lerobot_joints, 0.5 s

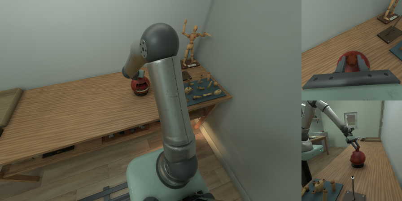R joints -1 31 10 110 87 -32 -60, 659 -13 185, 63 -39 -68, -52 -85 0, 34. Torso joints 482. Camera 2 126 736, 57 -20 -79, -33 -94 0
{"j1.pos": -0.9, "j2.pos": 31.2, "j3.pos": 9.5, "j4.pos": 109.6, "j5.pos": 87.2, "j6.pos": -32.5, "j7.pos": -60.4, "grip.pos": 31, "t1.pos": 482.1}

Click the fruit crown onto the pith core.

{"j1.pos": -1.0, "j2.pos": 32.4, "j3.pos": 9.4, "j4.pos": 109.4, "j5.pos": 86.4, "j6.pos": -32.3, "j7.pos": -59.5, "grip.pos": 0, "t1.pos": 481.4}
